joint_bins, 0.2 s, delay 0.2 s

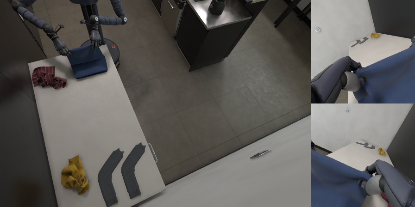R joints 53 55 -69 107 44 -32 51, 577 -149 953, 17 40 -90, 93 25 29, 0, tips 19 46 121, 20 63 126, 4 59 124, -13 54 122, -27 56 109. L joints 24 20 -47 120 -9 -82 70, 525 45 953, 35 -26 -90, -93 -24 -29, 0, tips 16 -46 121, 22 -61 126, 2 -59 126, -13 -52 122, -27 -53 109. Torso joints 742. Base. Camera 1685 266 2252, -39 17 -90, 16 98 11

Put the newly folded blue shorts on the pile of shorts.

132 119 124 115 137 127 120 0 128 128 128 128 128 128 128 128 128 128 128 128 128 128 128 129 129 132 118 136 136 127 0 128 128 128 128 128 128 128 128 128 128 128 128 128 128 128 128 128 128 128
